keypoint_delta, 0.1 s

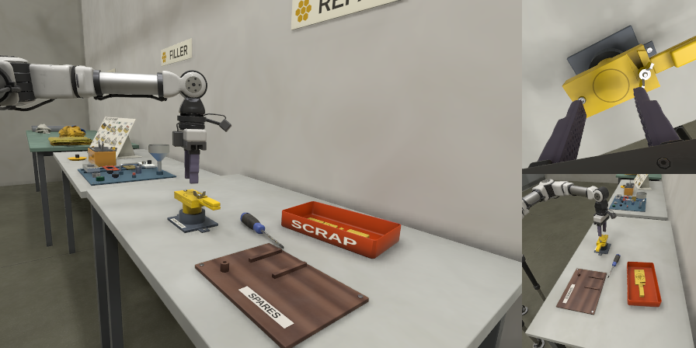R -172 160 757, -1 100 -1, 42 0 -91, 50. Base. Camera 285, 1 19 98, 100 -4 0

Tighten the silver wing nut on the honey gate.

R504500494478500481527500519 B500500500
